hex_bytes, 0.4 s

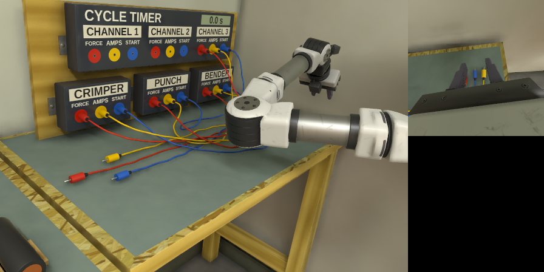R 412 247 1071, 44 65 62, 82 -1 -57, 42. Base. Camera 378, 4 38 93, 100 -9 0

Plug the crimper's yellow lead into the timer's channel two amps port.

5C5871A0662A7E99909E2800800800
